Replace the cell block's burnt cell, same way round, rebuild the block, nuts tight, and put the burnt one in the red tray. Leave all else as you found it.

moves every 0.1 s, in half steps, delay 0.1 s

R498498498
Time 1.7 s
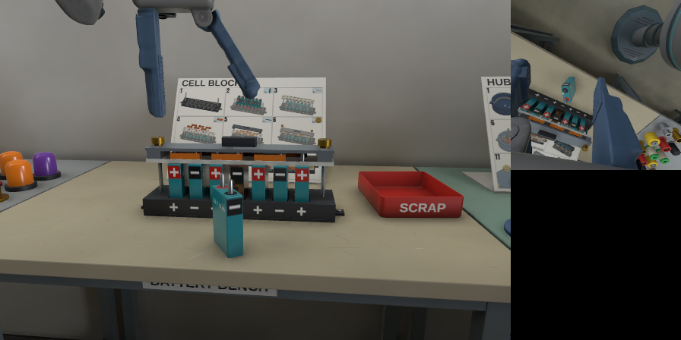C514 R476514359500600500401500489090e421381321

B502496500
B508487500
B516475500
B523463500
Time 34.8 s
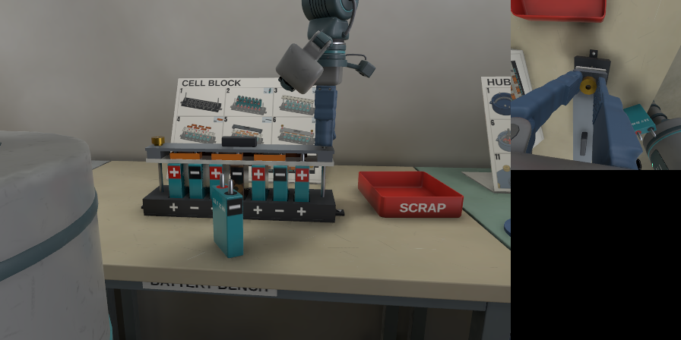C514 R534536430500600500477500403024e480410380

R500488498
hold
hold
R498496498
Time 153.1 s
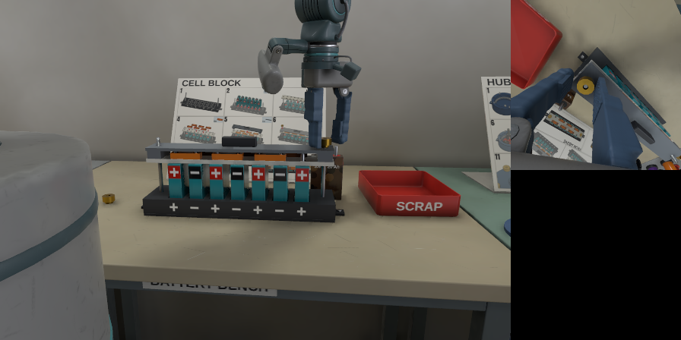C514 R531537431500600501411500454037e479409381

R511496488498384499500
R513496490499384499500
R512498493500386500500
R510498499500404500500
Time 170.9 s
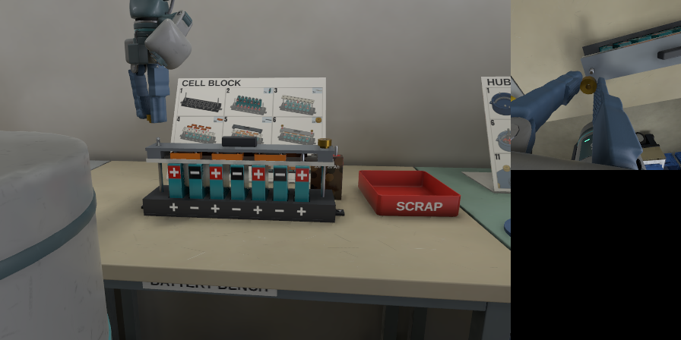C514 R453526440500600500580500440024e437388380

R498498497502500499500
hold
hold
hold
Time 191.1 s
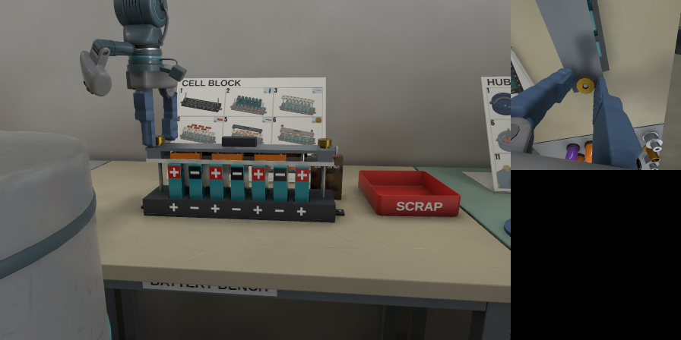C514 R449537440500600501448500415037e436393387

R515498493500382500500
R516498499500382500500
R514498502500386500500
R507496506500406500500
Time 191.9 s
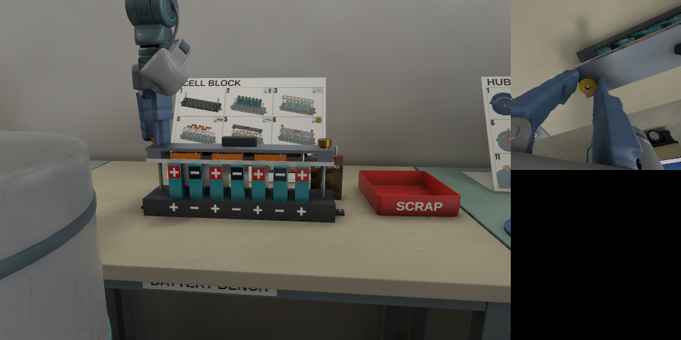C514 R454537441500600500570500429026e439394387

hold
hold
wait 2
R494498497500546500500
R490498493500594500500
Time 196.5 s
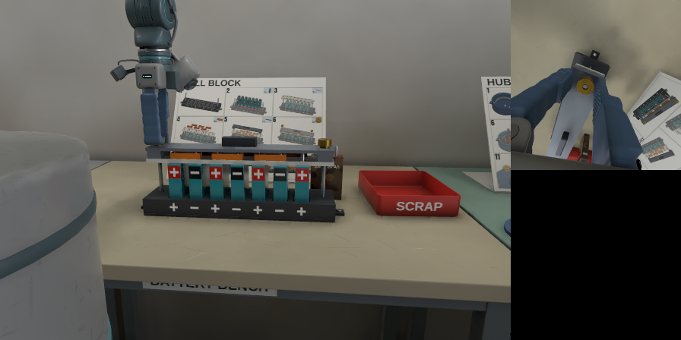C514 R451537447500600499492501600037e437397391

R485498489500382500500
R487498486500382500500
R491498483501384501500
R493496483501384502500
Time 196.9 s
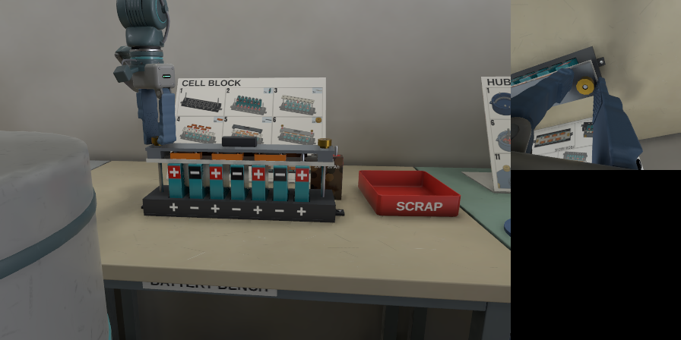C514 R448537445501600500418500558037e436395390

R497496482500382500500
R499498484500382500500
R503498482498382500500
R507498483498382499500
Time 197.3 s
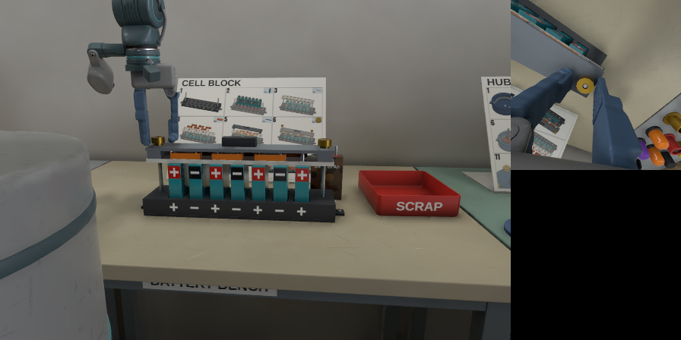C514 R447537442500600501403500474037e435394388

R510498485500384500500
R513498488500384500500
R514498492500382500500
R515498495500382500500
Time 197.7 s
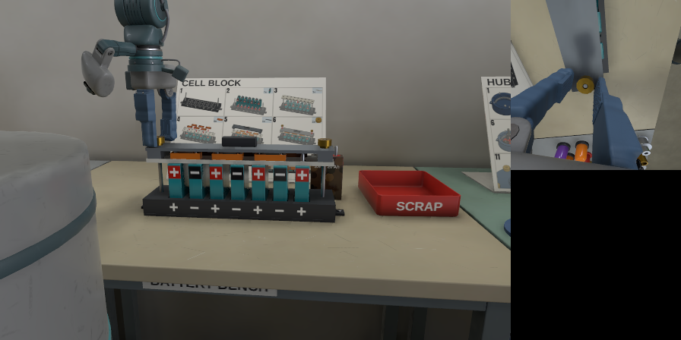C514 R450537439500600500458500409037e437393387

R516498499500382500500
R514496502500386500500
R507496506500404498500
R503498508501428498463
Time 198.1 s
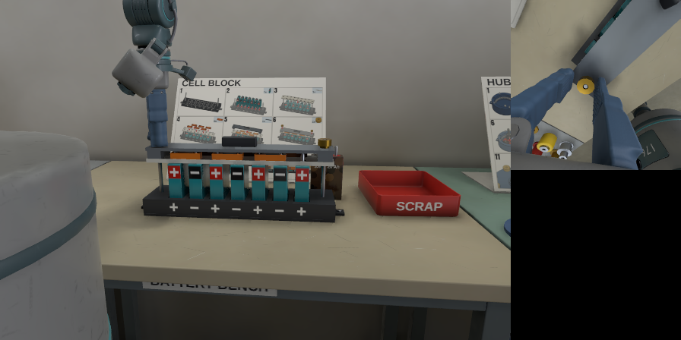C514 R453537440499600500542500409037e439394387

R499498504500462500500
R497498500500488500500
hold
hold
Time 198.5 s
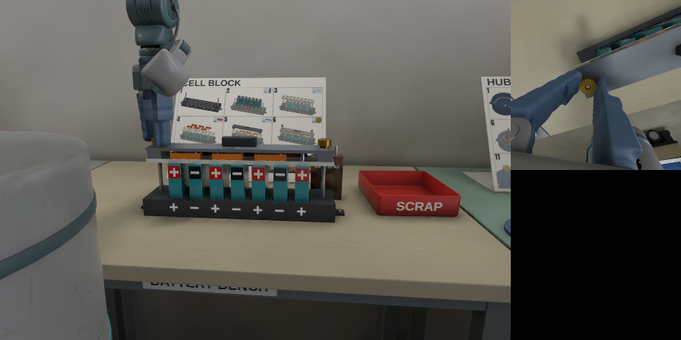C514 R454537441499600500570500429025e439394388

hold
hold
hold
R494498494501546499500
R490498493501594499500
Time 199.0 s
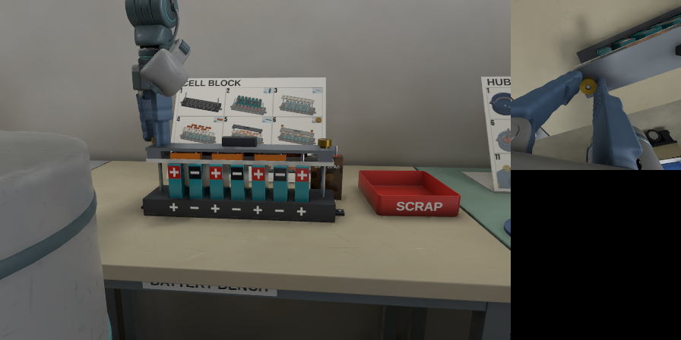C514 R454537441500600499570500428024e439394388

R488498493500612500500
R486498496501612503500
R486498499501612502500
R486498500502612502500
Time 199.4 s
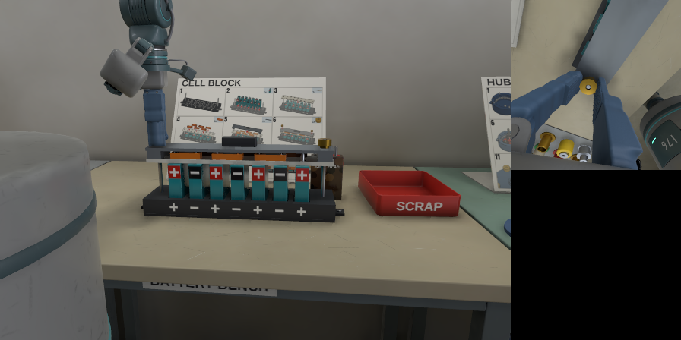C514 R452537440501600500502500400024e437394387

R488498502500612500500
R489498505500612500500
R490498507503612500500
R492498509503614500500
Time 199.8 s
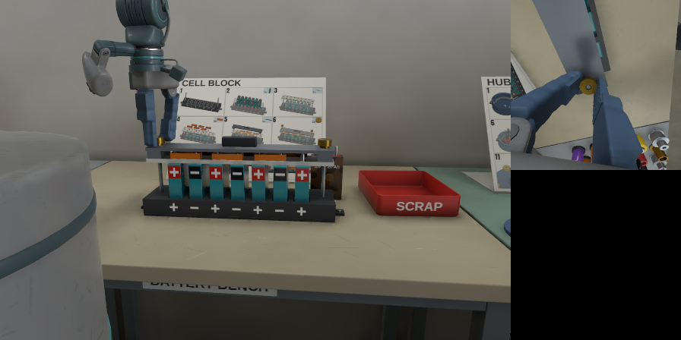C514 R449537441500600499427500432024e436394388

R495498509503614499500
R497498509500612500500
R499498508500612500500
R501498508502612498500
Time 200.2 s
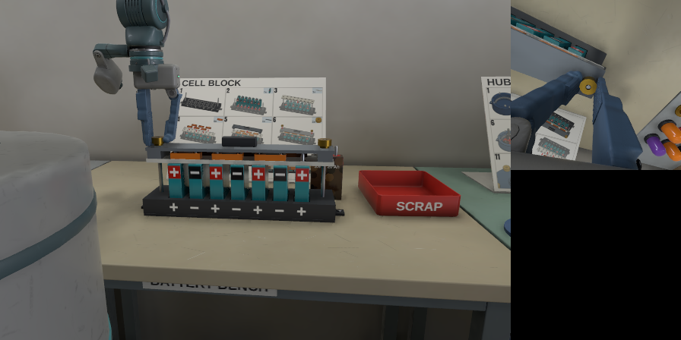C514 R449537444500600499400500509024e436395389

R504498507501612497500
R506498506499612498500
R507498505499614498500
R509498502498614499500
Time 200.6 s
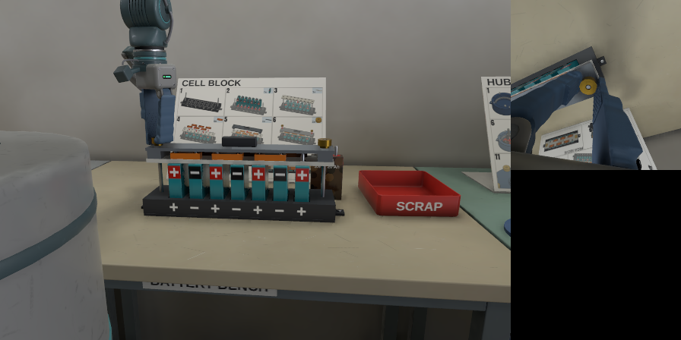C514 R450538446499600500440500580024e437396390

R509498500501614498500
R509498498499614498500
R508498494498616498500
R507498493500614500500
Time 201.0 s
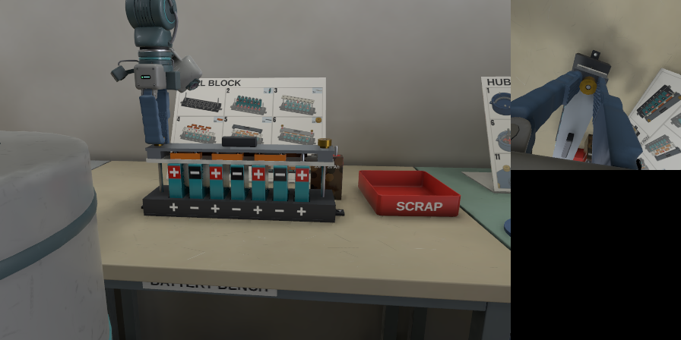C514 R452538446500600500518500598024e438396390

R506498493500596500500
R505498489497574499500
R502498490497542500500
hold
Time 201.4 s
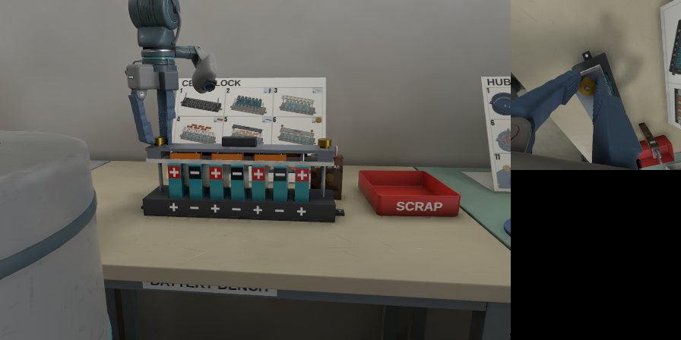C514 R454538446500600500576500565026e439396390

hold
hold
R498498496500500500512
hold
hold
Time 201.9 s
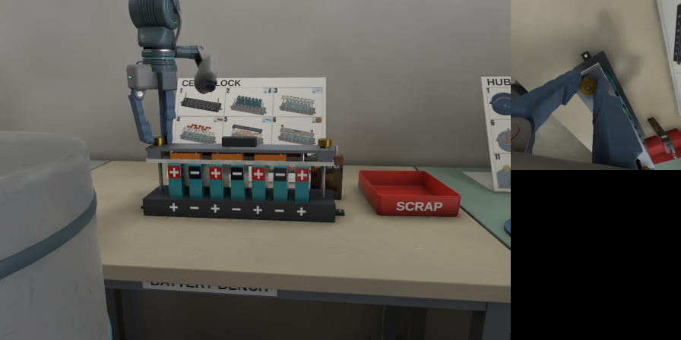C514 R454538445500600500581500559026e439396390

hold
hold
hold
R498488496
R501474498
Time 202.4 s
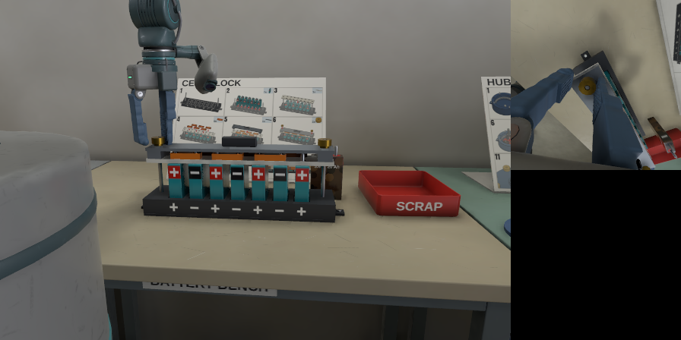C514 R454538445500600500581500559038e439396390

R520458497500490500500
R552452494500476500500
R585458488500462500500
R610468487500452500500
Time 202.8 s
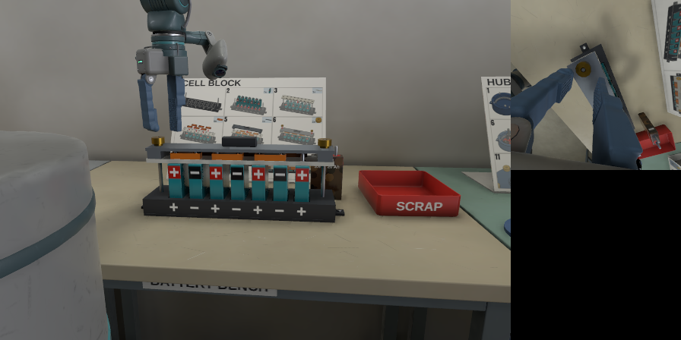C514 R462530444500600500573500568038e441393385

R622480485500446500500
R626488484499444498500
R625490484501442497500
R624492485501442497500
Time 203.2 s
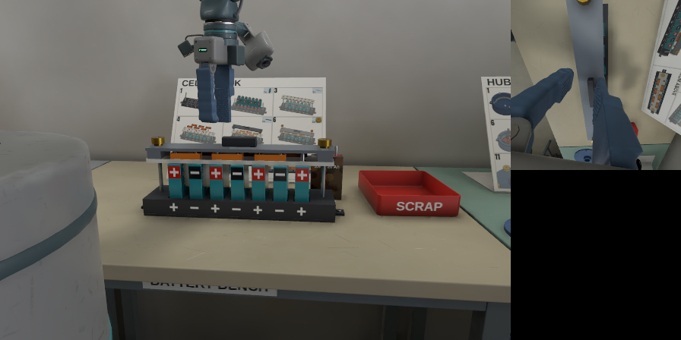C514 R488526442499600500541501591038e452394382

R626496483501444497500
R626498485500444498500
R623502484500446498500
R618506485500448498500
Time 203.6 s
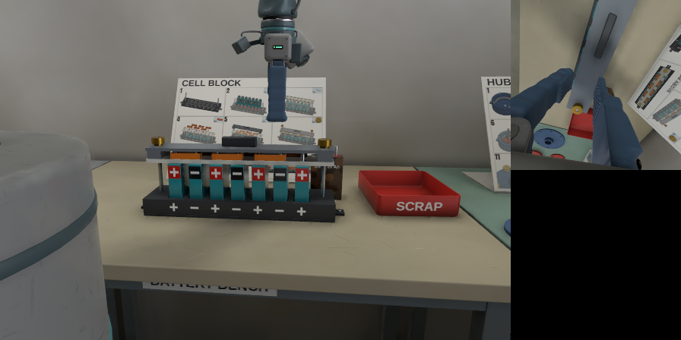C514 R515525438499600500500500600038e466400381

R595510486502456498500
R562514492502470498500
R530512495500486498500
R509506496
